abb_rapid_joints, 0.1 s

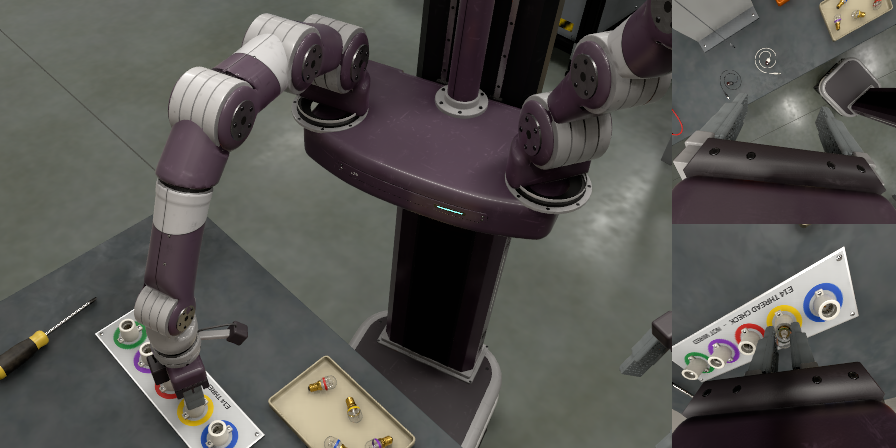R joints 0 60 13 79 1 29 35, 514 -184 57, -1 1 -100, 59 81 0, 21. L joints 45 26 -7 113 27 51 60, 384 408 326, 26 -23 -94, -83 -55 -9, 94. Torso joints 785. Base. Camera 915 290 1059, -60 -33 -73, -48 88 0
T_ROB_R: MoveAbsJ [-0.2,59.7,12.9,79.5,1.1,28.7,35.2], vmax, fine, tool0;
T_ROB_R: g_MoveTo 20.9;
T_ROB_L: MoveAbsJ [45.3,25.7,-6.7,112.6,26.7,50.6,59.7], vmax, fine, tool0;
T_ROB_L: g_MoveTo 94.0;
Set_torso [785.1];
Set_base [0.0,0.0,0.0];

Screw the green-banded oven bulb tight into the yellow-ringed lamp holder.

T_ROB_R: MoveAbsJ [-0.2,59.9,13.1,78.7,0.2,28.7,63.8], vmax, fine, tool0;
T_ROB_R: g_MoveTo 17.0;
T_ROB_L: MoveAbsJ [45.2,25.6,-6.7,112.6,26.6,50.6,59.9], vmax, fine, tool0;
Set_base [0.2,0.0,0.0];
